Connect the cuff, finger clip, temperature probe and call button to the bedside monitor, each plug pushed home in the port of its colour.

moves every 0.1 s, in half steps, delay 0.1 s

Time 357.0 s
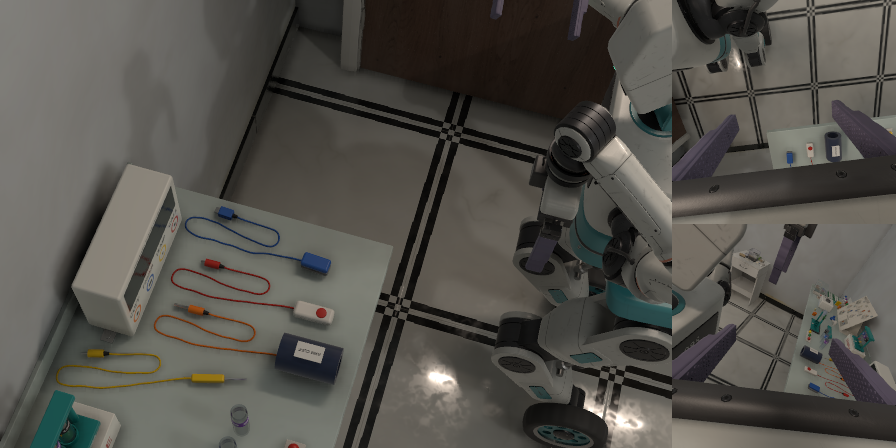C562 R593830518482533407404474509128e614879605 L590841431500600500473500404128e639810388

hold
B504500500
B515500500
B530500500
B544500500
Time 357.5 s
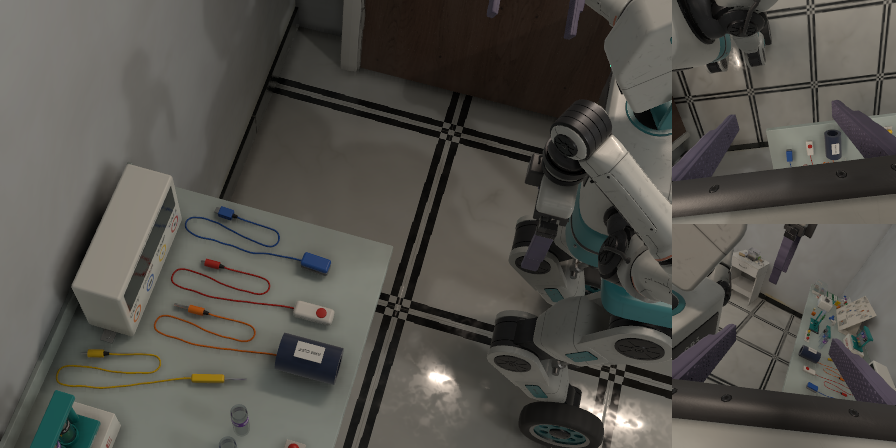C562 R590830519482533407404473509128e612879605 L586841432499600500473500404128e637810389

B554500500
B558500500
B557500500
B552500500
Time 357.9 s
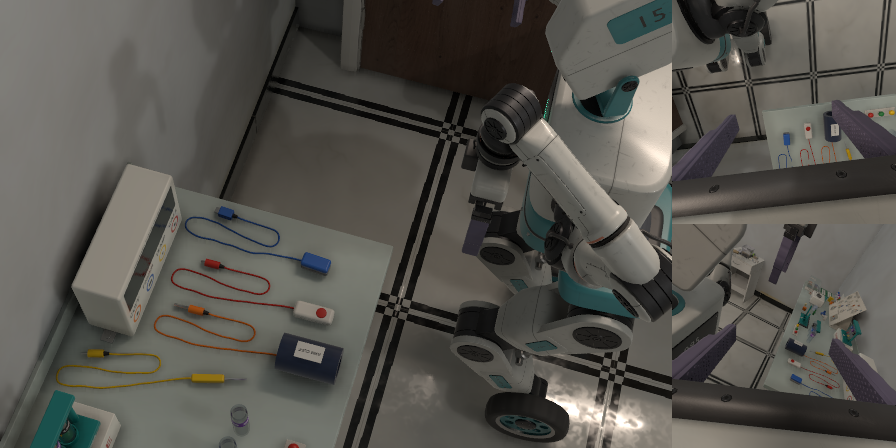C562 R566830526482533407404474509128e591879611 L563841439500600500473500404128e616810395

B544500500
B532500500
B517500500
hold
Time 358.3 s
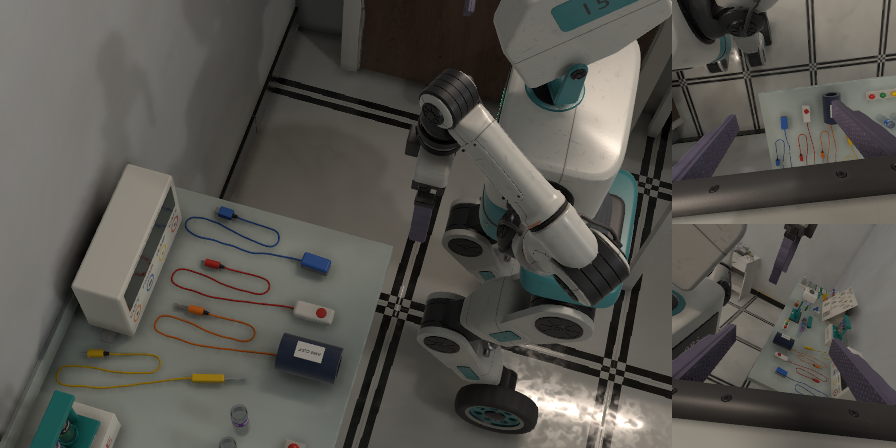C562 R549830531482533407404474509128e572879616 L546841444500600500473500404128e597810400

hold
hold
hold
hold
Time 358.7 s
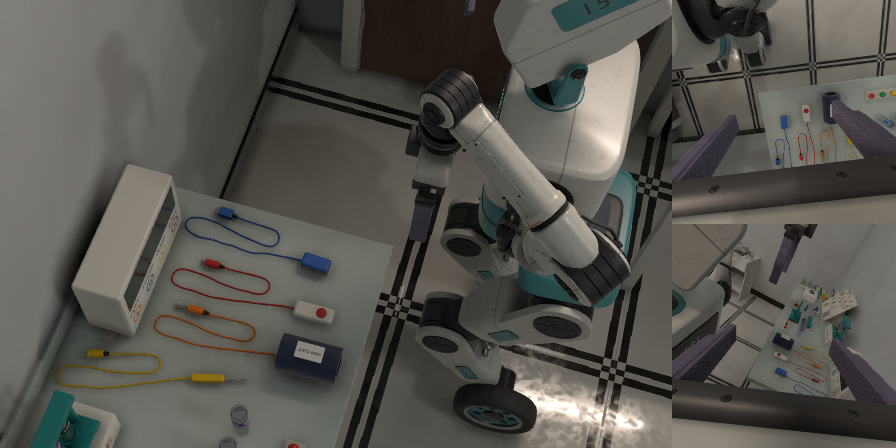C562 R550830530482533407404474509128e571879617 L547841443500600500473500404128e596810400

hold
hold
L489520497505490509460e500520473
L478540493510482518460e500542446
L472548490514478522460e501556438
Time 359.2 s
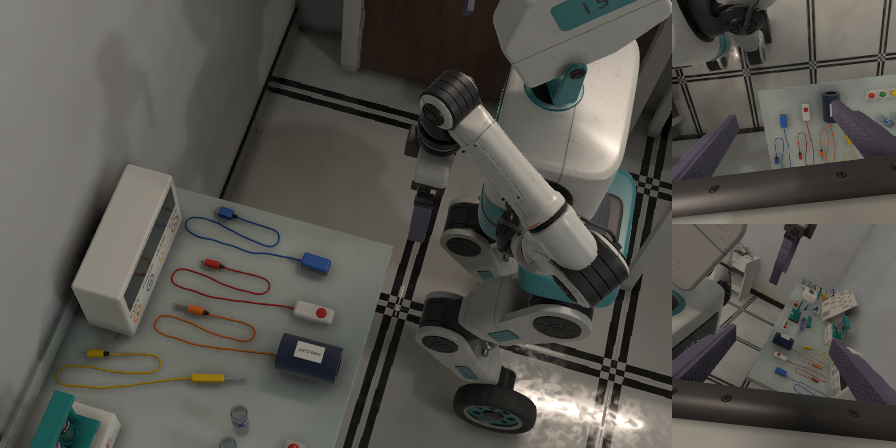C562 R549830530482533407404474509128e571879617 L546842444499600500474500403128e596811398

L471548491516476524500e507556442
L469550495516476521460e513554451
L466550495517476519460
L462548494517476519460
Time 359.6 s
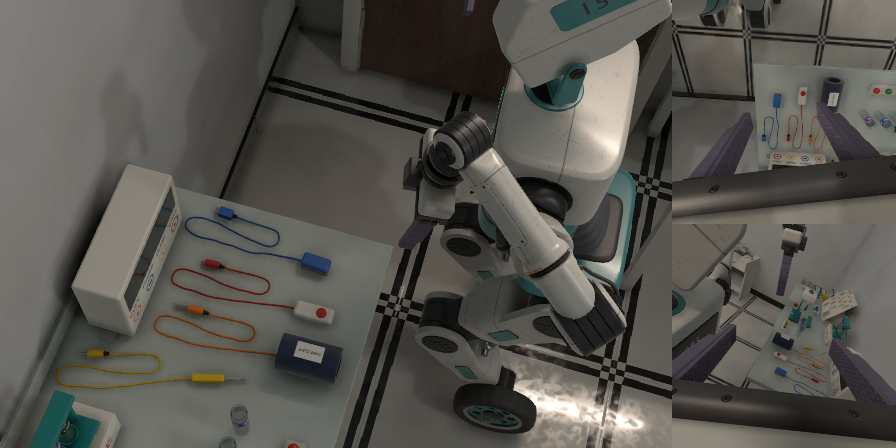C562 R549830530482533407404474509128e571879617 L539854442480597511493509401088e597823386

L461548492517474519500
L458548492518474517500
L456548493519476515500e500560467
L455548495520476514500e503560470
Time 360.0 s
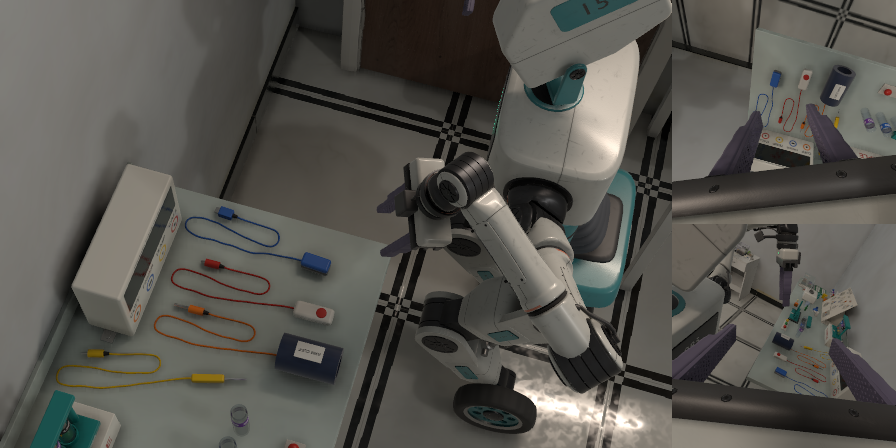C562 R549830530482533407404474509128e571879617 L530864440464592518509523403050e598836377

L455546495520476514500
L452544497522476513500
L451544496523476511500
L449544494523476511500
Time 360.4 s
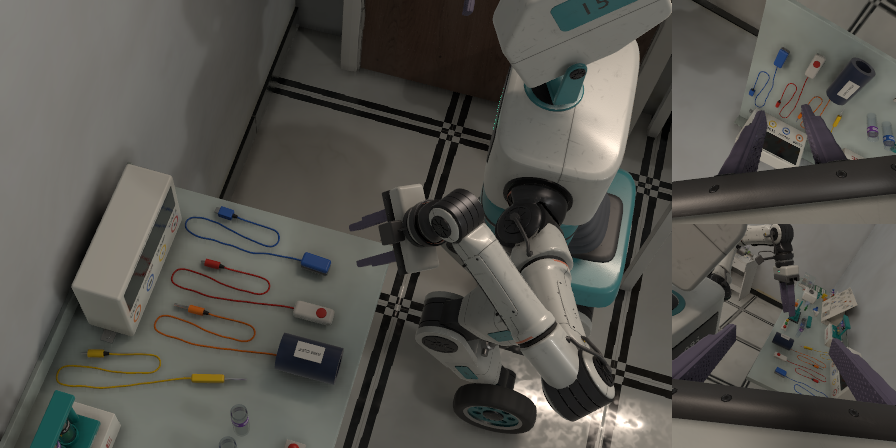C562 R549830530482533407404474509128e571879617 L522874440453585524521538410048e598849371

L449544494525476510500
L449542497526476509500
L448542496528478507500
L448540496527478506500
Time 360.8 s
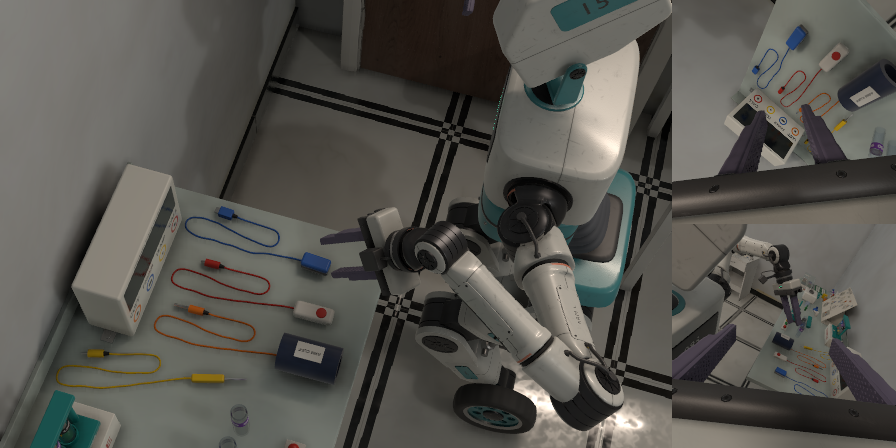C562 R549830530482533407404474509128e571879617 L509884439441574531534558426048e603855370

L448538496527478506500
L449538497530480503500
L449536497531480502500
L449534497530480500500
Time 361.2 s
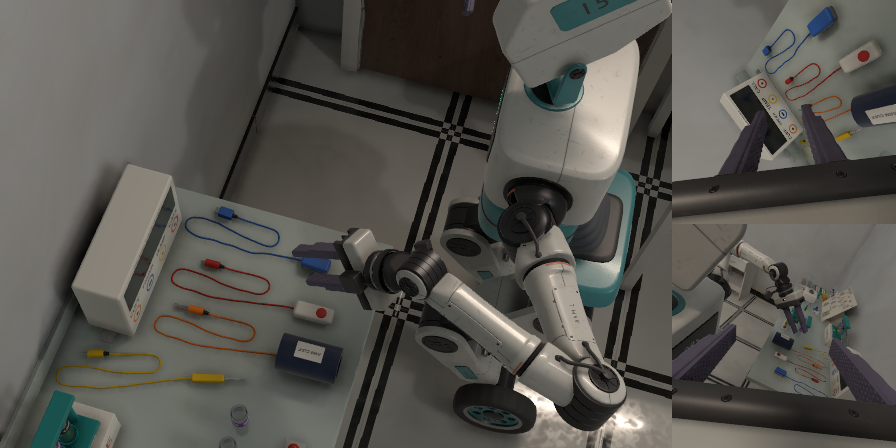C562 R549830530482533407404474509128e571879617 L498893439433565537542573446048e603855370

L452532497530482500500
L453530499530482500500
L453530499528482499500
L455528500530484497500
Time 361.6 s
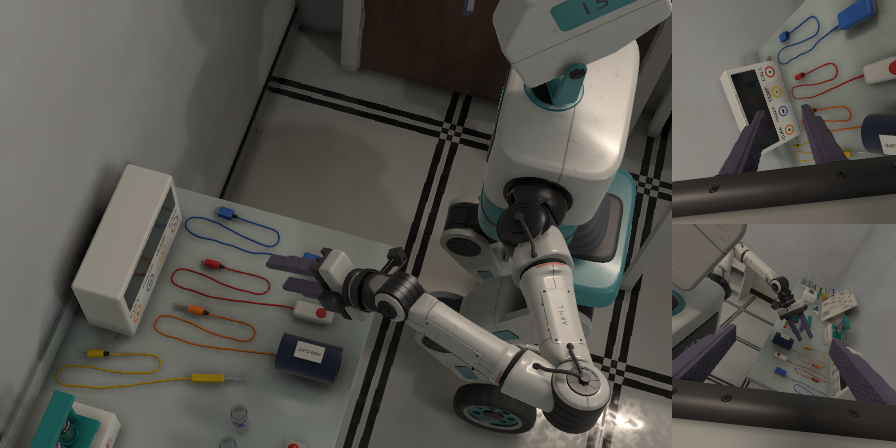C562 R549830530482533407404474509128e571879617 L487900439428556541547583471048e598856369

L458526498529484496500
L460524498529484496500
L460522501530484495500
L462522502530482492500
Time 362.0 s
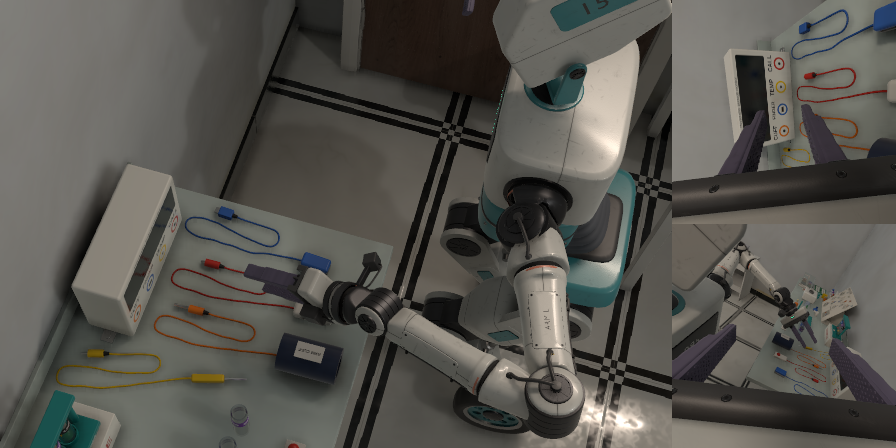C562 R549830530482533407404474509128e571879617 L478906439424548544552585495048e590860369

L463522501530482492500
L465520499530484492500
L467518500529484490500
L469518501528482489500
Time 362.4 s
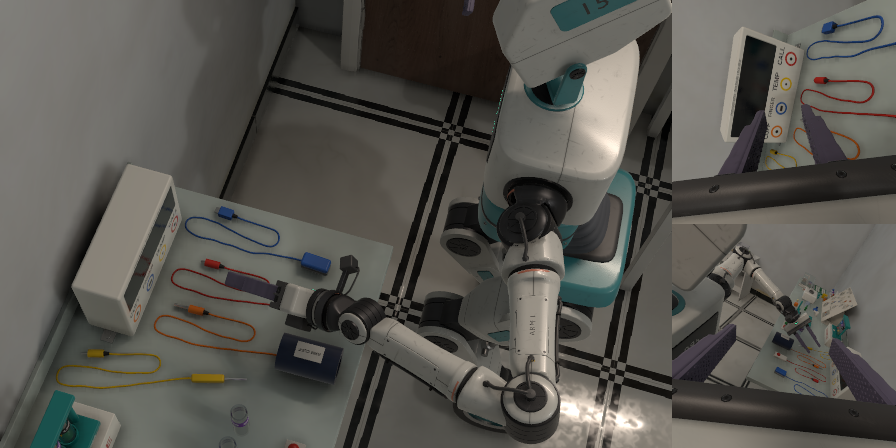C562 R549830530482533407404474509128e571879617 L469910439422543545556580521048e583866368

L470516500529482487500
L472516498529482487500
L472516498528482486500
L474514501526482484500
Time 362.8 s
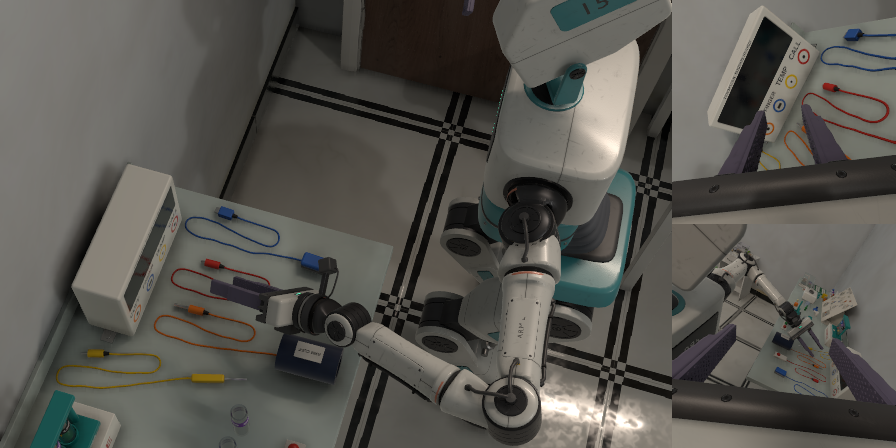C562 R549830530482533407404474509128e571879617 L463914440420541544559569542048e578870369

L479512500525480483500
L480512499525480483500
L482512500524480484500
L483512499522478483500
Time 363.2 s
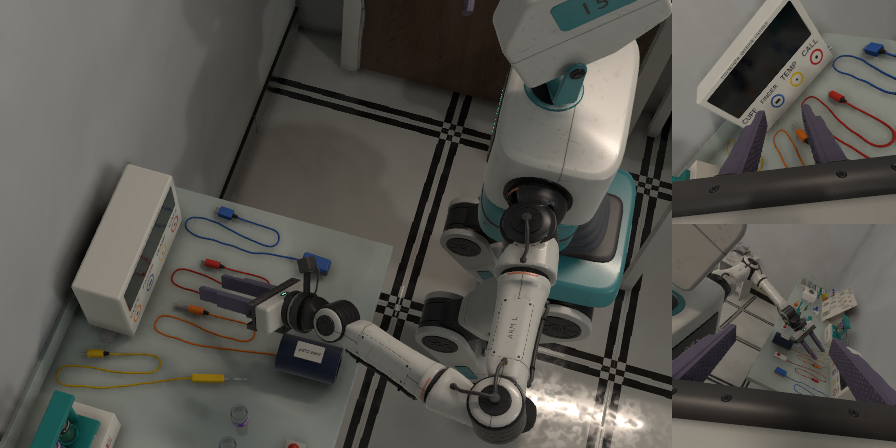C562 R549830530482533407404474509128e571879617 L458917440419542541558550565048e572873370

L486510499521478481500
L489508499521478481500
L490508501521478481500
L490508501518478481500
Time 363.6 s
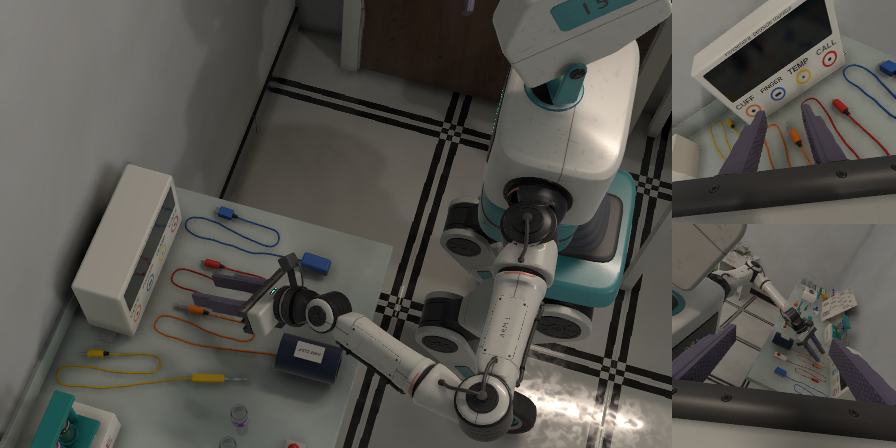C562 R549830530482533407404474509128e571879617 L455920440419547535552530580048e568874371

L492508500515478481500
L496508498514476480500
L497508500513474478500
L497506500513474478500
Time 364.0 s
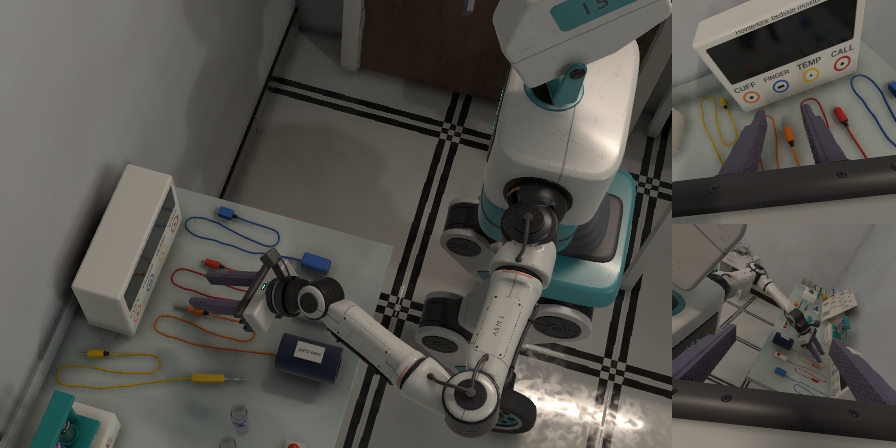C562 R549830530482533407404474509128e571879617 L453921440421555527540512591048e563875373

L497504500512478481500
L500504500508486488500
hold
L500500500
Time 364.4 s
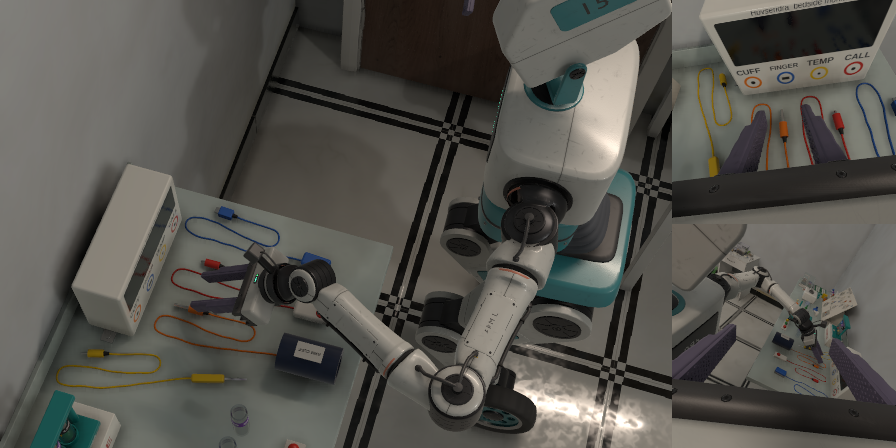C562 R549830530482533407404474509128e571879617 L452922440425564520527500596048e558876375

hold
L499504499500500500476
L492528497
L486552496
L483564496500502500500
